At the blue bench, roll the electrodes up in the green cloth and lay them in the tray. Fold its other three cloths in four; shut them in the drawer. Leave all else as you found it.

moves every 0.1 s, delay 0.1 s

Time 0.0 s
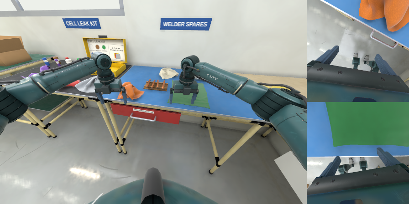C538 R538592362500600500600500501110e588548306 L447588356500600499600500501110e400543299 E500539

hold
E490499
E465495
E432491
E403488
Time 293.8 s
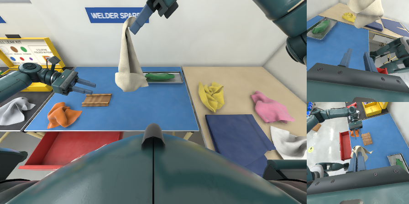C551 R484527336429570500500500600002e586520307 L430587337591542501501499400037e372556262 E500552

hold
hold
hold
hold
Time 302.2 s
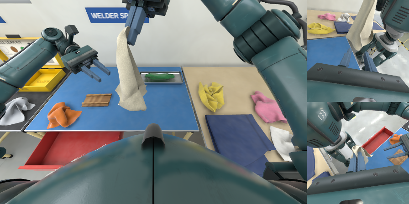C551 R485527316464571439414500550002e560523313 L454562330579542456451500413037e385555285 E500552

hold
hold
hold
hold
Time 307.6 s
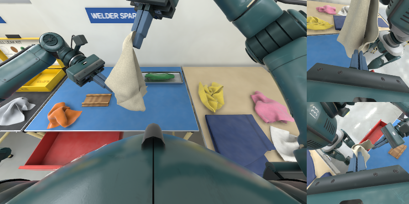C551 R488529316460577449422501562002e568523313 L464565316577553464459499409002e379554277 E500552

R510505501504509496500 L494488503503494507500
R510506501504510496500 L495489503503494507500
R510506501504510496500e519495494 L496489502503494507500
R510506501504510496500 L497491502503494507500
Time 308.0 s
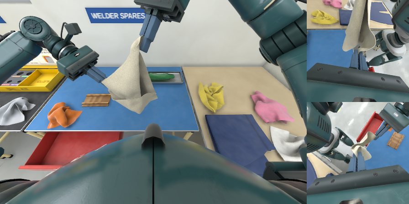C551 R493532316458581459431501573002e575523311 L462560317574562474467499406002e377550276 E500552

R510506501504510496500 L497492502503494508500
R510506502504510496500 L498493502502495508500
R511506502503509496500 L498493502502495508500
R511506502503509496500 L499494502502496508500
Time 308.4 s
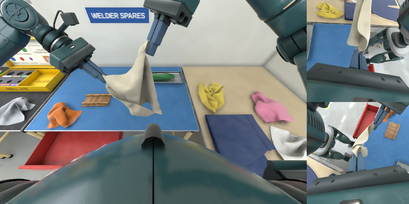C551 R497534317458586471443500582002e582521309 L460557318568571482475499403002e377546276 E500552

R511507502503510495500 L499494501501496509500
R511507502503510494500 L499494501501496509500e503488506
R511507501502509494500 L499494502501496509500
R512507501501509494500 L500495502501496509500
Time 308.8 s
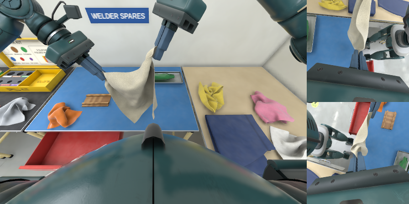C551 R502538318461590480455500590002e587520307 L460555319559580487481499402002e378543279 E500552

R512508502501509494500 L500496502501496509500
R512508503502509494500 L500495501502496509500
R512508502502509494500 L501495501501496509500
R512508502502510494500 L501495501501496509500
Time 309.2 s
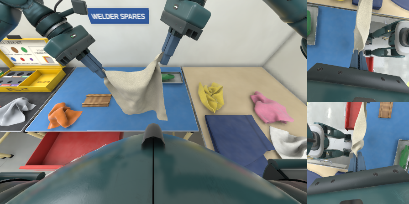C551 R508542318468594488469501595002e592519304 L460553320547588493488498401002e381538284 E500552

R513509503501510494500 L502496502501496509500
R513509503501509493500 L502496501501496508500
R513509502501509493500 L502497501501496509500
R512509502502509494500 L503497501501496509500
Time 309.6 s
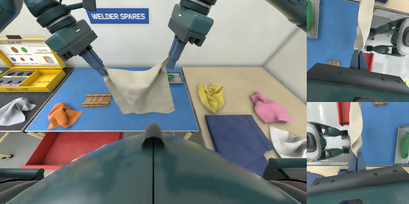C551 R512545319475597494482502598002e594518303 L461551320537593496493498400002e384535287 E500552

R512509503502509494500 L504497501502496509500
R512509503501508495500 L504499501501496508500
R510508502501507495500e504496495 L503499501501497507500
R508506502501506496500 L503499501501498505500e506494505
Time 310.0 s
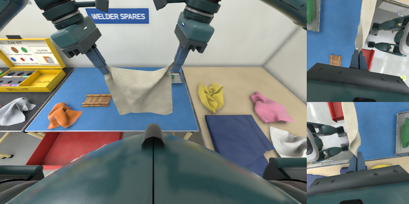C551 R518549321483599499495500600002e596516301 L462550321524597499499500400002e389531292 E500552

R505503501501504497500 L502500500500498503500
R503501501500502499500 L501500500500499501500
R501501500
L500500500
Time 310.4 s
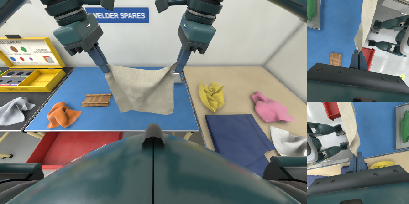C551 R519549321486599500499500600002e597515300 L463549321521598500501500400002e390529293 E500552

hold
hold
hold
hold
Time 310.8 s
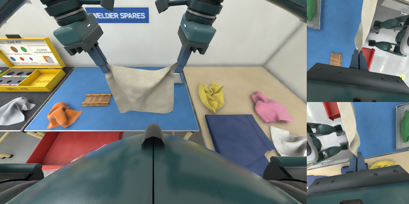C551 R519549321485599500499500600002e597515300 L463549321521598500501500400002e390529293 E500552

hold
hold
hold
hold
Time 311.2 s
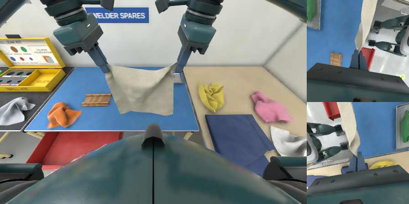C551 R519549321485599500499500600002e597515300 L463549321521598500501500400002e390529293 E500552

hold
hold
hold
hold
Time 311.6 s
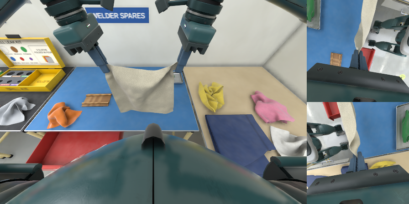C551 R519549321485599500499500600002e597515300 L463549321521598500501500400002e390529293 E500552

R507503498500500498500 L506503498500500501500
R515506495500500497500 L513506495500500502500
R524510494500500495500 L519510493500500503500
R528514493500500493500 L521514492500500503500
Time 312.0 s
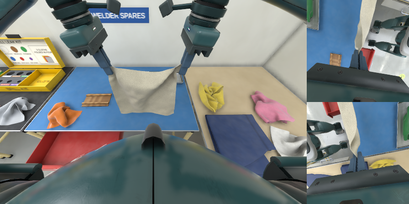C551 R525552319490599500499500600002e601517298 L468552319518598500501500400002e393529296 E500552

R525517494500500492500 L518518494500500503500
R520519496500500492500 L513520496500500503500
R513520498500500493500 L507521500500500503500
R507522500500500495500 L502523502500500503500
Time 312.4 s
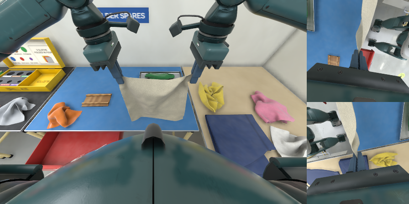C551 R534559318500600500499500600002e604519296 L473559317514599500500500400002e397530299 E500552

R502525503 L500525505500500502500e499507500
R500526506500501499500 L500526507500500502500
R500526508 L500525509
R500526510e500509502 L500523511
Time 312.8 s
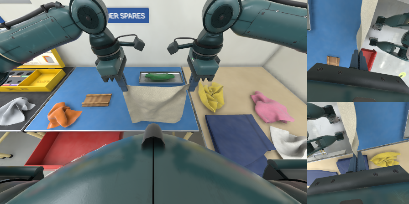C551 R535569319503600500500500600002e605523297 L474570320511599500500499400002e398534300 E500552

R499524513 L499521515
R499522516 L500520517
R500521518 L500520519
R501521520 L500520520
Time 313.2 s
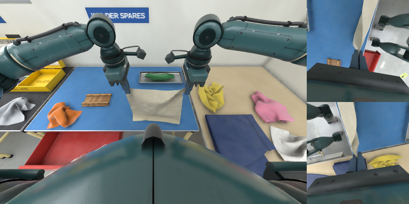C551 R534581326503600500500500600002e603528299 L473580327510599499500499400002e399539301 E500552

R500520520 L500519519
R499519519 L500519518
R500519519 L500519519
R501519519 L500518519
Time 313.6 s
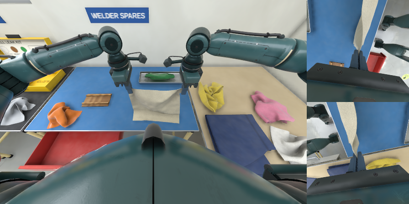C551 R534588333503600500500500600002e601532301 L473587334511599499500499400002e401542302 E500552

R500520520 L500518519
R500519521 L500518520
R500518521 L500517520
R500518521 L500517520
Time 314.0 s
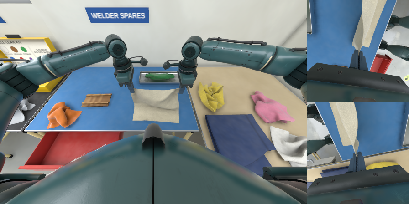C551 R534596342503600500500500600002e598536303 L473595343511599499500499400002e404546303 E500552

R500518521e489505506 L500517520
R500517522 L500517521
R500516522 L500516521
R500517522 L500516522
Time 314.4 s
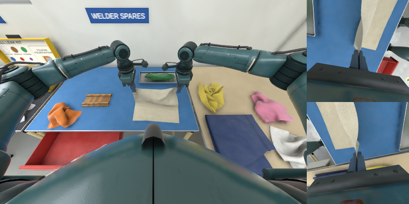C551 R534604351503600500500500600002e593539306 L473603351511599499500499400002e408549305 E500552

R500516522 L500514522
R500515522 L500514522
R500513521 L500513520
R500511518 L500511517
